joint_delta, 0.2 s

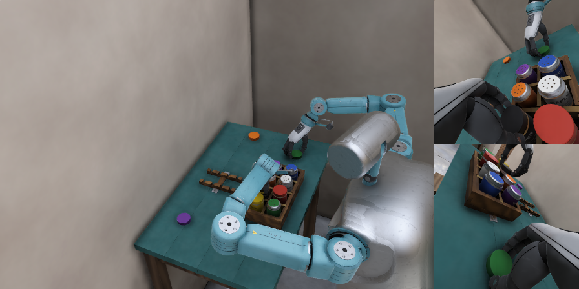R joints 106 77 -94 104 113 -57 -40, 508 -327 866, 0 1 -100, 50 86 1, 44, tips 15 17 124, 21 77 125, 4 76 125. L joints 114 27 -89 114 71 -63 53, 496 -21 942, 0 -7 -100, -74 67 -5, 49, tips 15 -14 124, 22 -79 125, 4 -77 125. Torso joints 178. Base. Camera -55 914 2004, 49 -61 -62, -82 -57 -8

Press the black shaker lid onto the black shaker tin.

R499500500499501501499485t501512498i500491499m500496499 L512485510477510494489502t500501500i500500500m500498500 B500500500
